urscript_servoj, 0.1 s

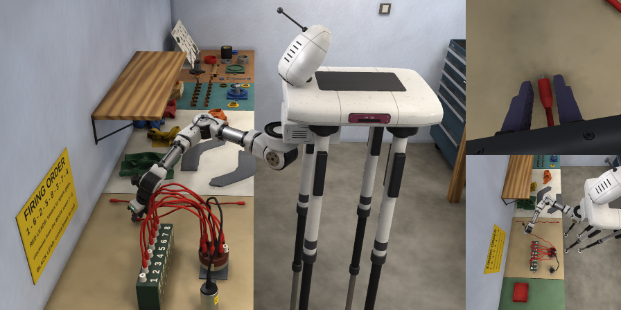R joints 36 95 -104 102 66 -81 -74, 809 67 26, 37 -24 -90, -56 -83 -1, 26. Torso joints 666. Base. Camera 344 1630 1202, 4 -87 -49, -100 -5 0
servoj([0.6223, 1.6576, -1.8207, 1.7846, 1.1491, -1.4051, -1.2981])
rq_move(195)
set_torso([0.666])
set_base([0.000, 0.000, 0.0000])

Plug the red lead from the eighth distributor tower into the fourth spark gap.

servoj([0.6194, 1.6393, -1.8370, 1.7949, 1.1240, -1.4002, -1.2750])
